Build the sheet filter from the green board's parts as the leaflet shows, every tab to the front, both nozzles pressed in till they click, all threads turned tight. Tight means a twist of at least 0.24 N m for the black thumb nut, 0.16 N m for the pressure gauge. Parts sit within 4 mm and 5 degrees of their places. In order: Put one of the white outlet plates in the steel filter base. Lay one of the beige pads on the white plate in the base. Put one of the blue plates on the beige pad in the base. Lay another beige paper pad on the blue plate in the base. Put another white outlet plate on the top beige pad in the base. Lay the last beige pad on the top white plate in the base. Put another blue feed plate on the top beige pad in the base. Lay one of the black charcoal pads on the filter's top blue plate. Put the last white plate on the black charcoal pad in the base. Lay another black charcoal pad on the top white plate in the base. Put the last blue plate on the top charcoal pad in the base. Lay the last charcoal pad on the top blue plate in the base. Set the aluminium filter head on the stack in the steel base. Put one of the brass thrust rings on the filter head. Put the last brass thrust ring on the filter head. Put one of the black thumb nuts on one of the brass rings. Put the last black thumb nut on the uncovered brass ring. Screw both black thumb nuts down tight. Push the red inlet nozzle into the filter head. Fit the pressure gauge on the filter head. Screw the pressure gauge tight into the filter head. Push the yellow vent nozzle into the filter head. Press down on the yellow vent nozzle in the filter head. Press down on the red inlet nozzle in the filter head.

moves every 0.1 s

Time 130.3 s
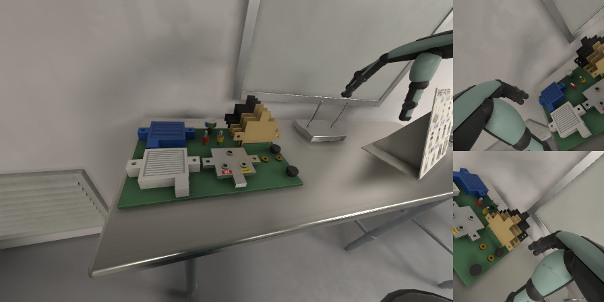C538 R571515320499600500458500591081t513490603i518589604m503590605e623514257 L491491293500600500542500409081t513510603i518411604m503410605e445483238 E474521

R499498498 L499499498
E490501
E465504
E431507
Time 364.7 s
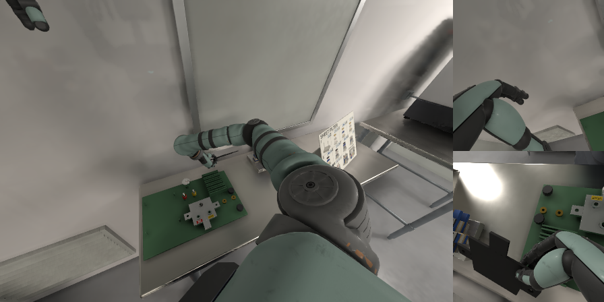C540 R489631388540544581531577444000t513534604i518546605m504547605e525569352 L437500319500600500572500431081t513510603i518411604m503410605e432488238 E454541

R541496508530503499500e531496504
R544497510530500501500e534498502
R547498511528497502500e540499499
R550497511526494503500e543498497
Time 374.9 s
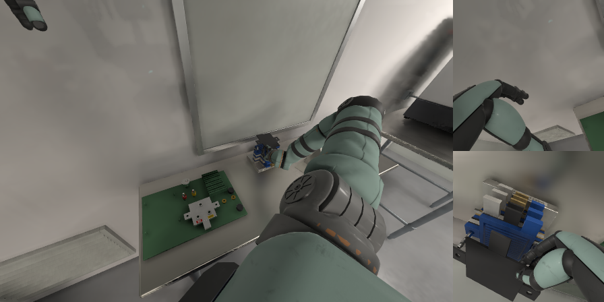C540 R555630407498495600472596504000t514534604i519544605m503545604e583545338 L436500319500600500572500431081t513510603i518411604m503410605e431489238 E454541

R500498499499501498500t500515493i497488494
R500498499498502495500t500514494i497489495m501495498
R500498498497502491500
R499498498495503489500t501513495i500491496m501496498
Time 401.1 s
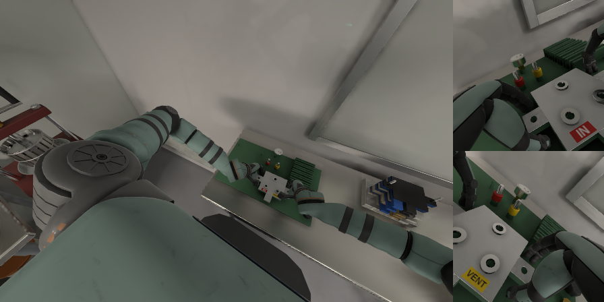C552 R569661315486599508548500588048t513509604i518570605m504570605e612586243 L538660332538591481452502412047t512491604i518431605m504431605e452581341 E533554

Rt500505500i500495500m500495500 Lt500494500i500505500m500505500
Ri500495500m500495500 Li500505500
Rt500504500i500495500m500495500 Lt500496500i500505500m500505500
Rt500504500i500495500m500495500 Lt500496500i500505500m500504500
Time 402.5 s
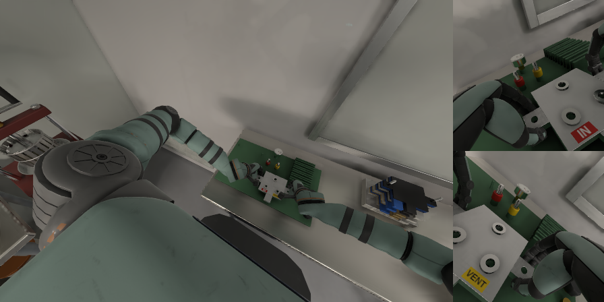C552 R569661315486599508548500588023t513521604i518556605m504557605e612586243 L538660332538591481452502412023t513479604i517444605m504443605e452581341 E533554

Rt501520494i499487496m500492497 Lm500506498
Li500514496m500507498
hold
Lt501480494
R500498499 L500498499
R500495499 L500495499
R500490499e503492502 L500490499
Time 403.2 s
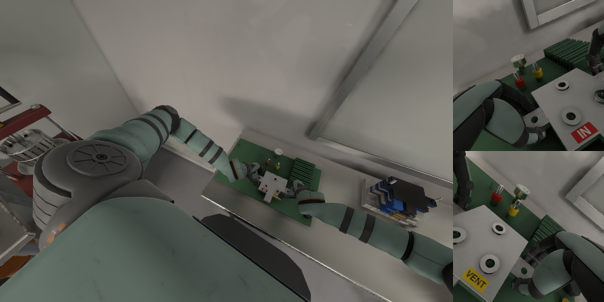C552 R569660315486599508548500588023t513521604i518556605m503556605e612586242 L538659332538591481452502412023t513479604i518444605m503444605e452580341 E533554

R500482499e506487503 L500482499
R500474500 L500474500
R500465501 L500465501e499476509
R501458503500499500500 L500458502e500470510
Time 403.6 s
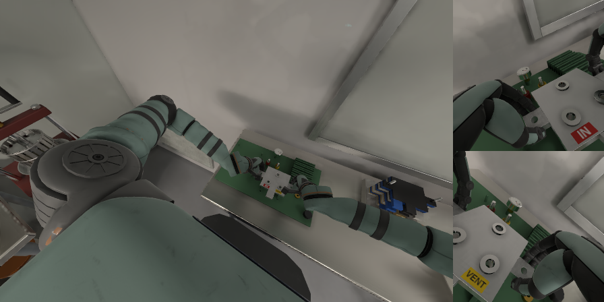C552 R569650315486599508548499588023t513521604i518556605m503556605e615580243 L539649332538591481452502412023t513479604i518444605m503444605e451574344 E533554

R502456504 L501457504e498469509
R503457506 L502457506e497468508
R504457509 L504457509500499500500e499467507
R505458512500499500500 L504458511e500467505
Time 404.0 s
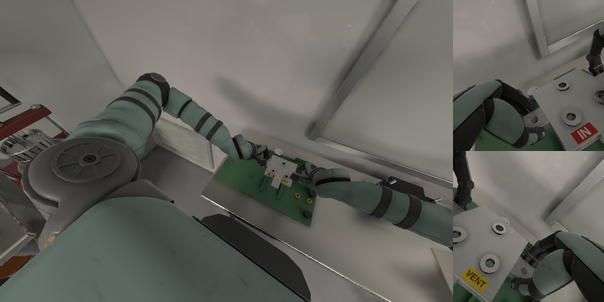C552 R571629319485599508547499588023t513521604i518556605m503556605e619568246 L540629336538591482453502412023t513479604i518445605m503444605e450559347 E533554

R506459515 L505460514
R507460518500499500500 L507461517500499500500
R509463522499498500500 L508464520
R511467526 L509467524499499500500
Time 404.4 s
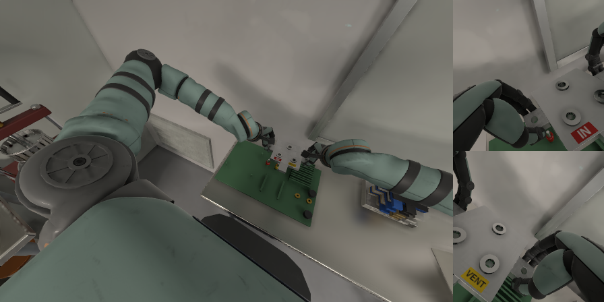C552 R574615327485599507545500589023t513521604i518556605m503556605e620557249 L543615343538591482454502411023t512479604i518444605m503444605e449546348 E533554

R512471530500498500500 L511471528499498500500e507475499
R513475532500498499500e492485515 L512475530500498500500e507479500
R514480534500498499500e489489517 L513480533500498500500e510487500
R515483536500498500500e486493518 L513483534500498499500e513488499
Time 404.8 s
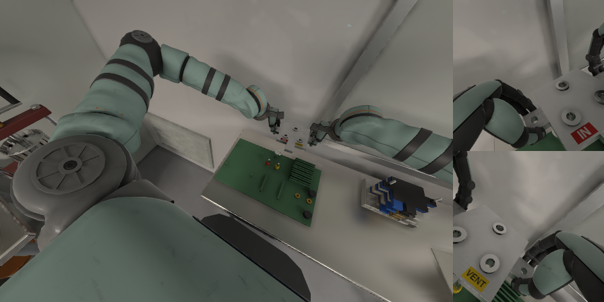C552 R580604344485599506542501591023t513521604i518556605m503556605e616551255 L549604359539590482457500410023t512479604i518445605m503444605e452538348 E533554

R514490534500498500500e486499517 L512491531500498499500
R512494529e485503517 L510495527501498500500
R508496519501499499500e488504513 L507495519501498500500
R505496510501499499500e492501509 L504496510
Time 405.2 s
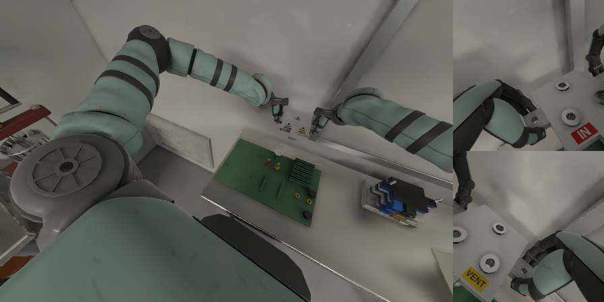C553 R585603355485599505540501592023t513521604i518556605m503556605e610551262 L553602369540590483459500409023t512479604i518445605m503444605e457535347 E533554

R502498503 L501498503
hold
hold
hold
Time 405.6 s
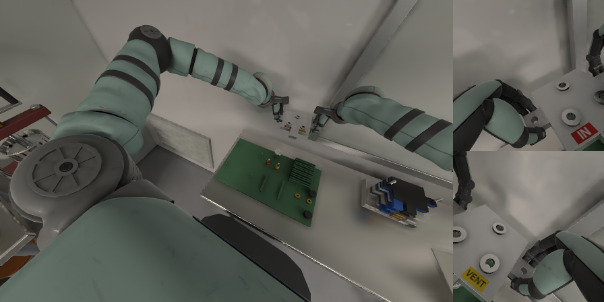C552 R585602356486599506540500592023t513521604i518556605m503556605e609550263 L553602370540590483459501409023t512479604i518444605m503444605e457535347 E533554

hold
hold
L499499498
hold
hold
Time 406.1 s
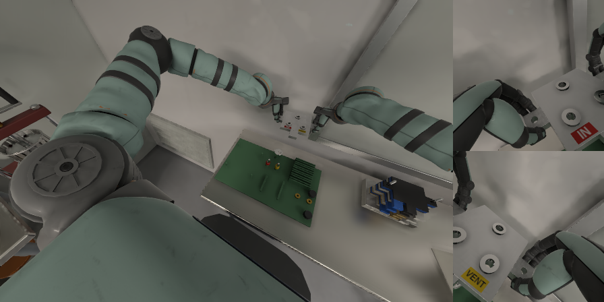C552 R585602356486599506540500592023t513521604i518556605m503556605e609550263 L553602370540590483459501409023t512479604i518444605m503444605e457535347 E533554

hold
B500496500
B499485500
Rt502520494m500494498 B497470500
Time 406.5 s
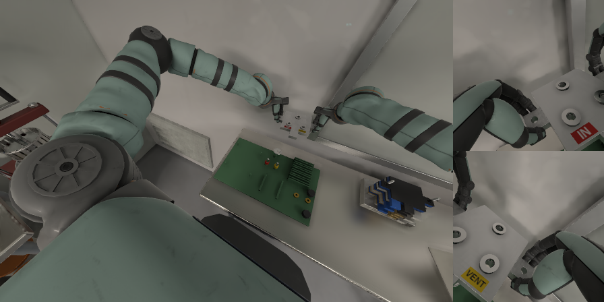C553 R586602356487599505540501592023t513521604i518556605m503556605e611550261 L554603370541590483459501409023t512479604i518444605m503444605e459535346 E533554

B496457500
B496449500
B496447500
B496451500
